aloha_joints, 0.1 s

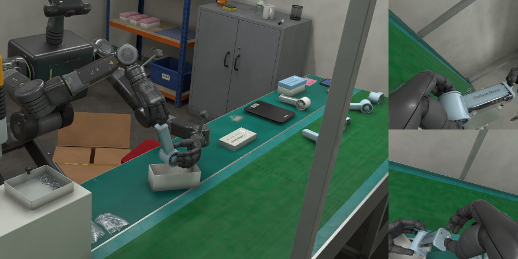R joints 106 20 -67 83 60 -91 79, 632 -37 300, 6 30 -95, 96 -28 -2, 13, tips 15 33 124, 24 61 125, 7 61 125, -10 40 66, -21 39 60. L joints 56 13 -19 56 113 -61 12, 651 38 161, -28 -95 11, -96 29 3, 49, tips 8 -15 124, 20 -79 125, 5 -80 126, -12 -81 122, -28 -74 109. Torso joints 172. Camera 1546 -1152 965, -51 74 -43, 79 61 10
[0.970, 0.222, -0.339, 0.982, 1.972, -1.060, 0.206, 0.51, 0.008, -0.015, 0.124, 0.020, -0.079, 0.125, 0.005, -0.080, 0.126, -0.012, -0.081, 0.122, -0.028, -0.074, 0.109, 1.844, 0.349, -1.177, 1.440, 1.041, -1.587, 1.373, 0.14, 0.015, 0.033, 0.124, 0.024, 0.061, 0.125, 0.007, 0.061, 0.125, -0.010, 0.040, 0.066, -0.021, 0.039, 0.060, 0.172]

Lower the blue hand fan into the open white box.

[1.027, 0.280, -0.400, 1.017, 1.895, -1.083, 0.223, 0.35, 0.012, -0.052, 0.113, 0.020, -0.058, 0.121, 0.004, -0.067, 0.122, -0.012, -0.077, 0.122, -0.027, -0.074, 0.109, 1.838, 0.450, -1.159, 1.513, 1.067, -1.572, 1.319, 0.43, 0.015, 0.018, 0.124, 0.024, 0.076, 0.125, 0.007, 0.076, 0.125, -0.010, 0.041, 0.066, -0.021, 0.039, 0.059, 0.172]
